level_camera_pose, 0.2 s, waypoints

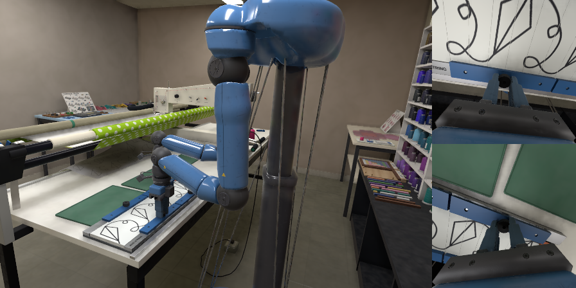R -255 522 1209, 0 100 0, -18 0 98, 24. L -184 522 925, 1 100 0, 40 0 92, 25. Base. Camera 1422, 1 25 97, 100 -5 0
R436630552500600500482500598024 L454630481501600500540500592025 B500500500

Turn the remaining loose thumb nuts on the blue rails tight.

R436631552500600500481500598034 L454631481501600500539500592017
